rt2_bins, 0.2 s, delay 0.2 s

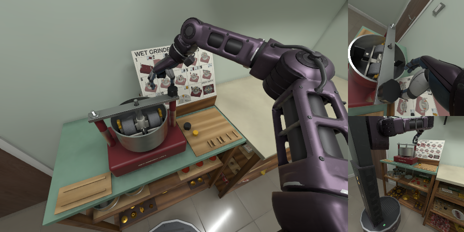R 561 -30 1109, 0 0 -100, 26 97 0, 53, tips 6 11 104, 20 77 105, 5 77 105, -8 34 55, -18 32 50. Base. Head -8 46. Camera 133 -11 1394, 69 -10 -72, -14 -99 0

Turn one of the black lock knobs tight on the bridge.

0 118 138 128 128 128 128 48 130 127 128 128 128 128 128 128 128 128 128 128 128 128 128 128 128 128 128 128
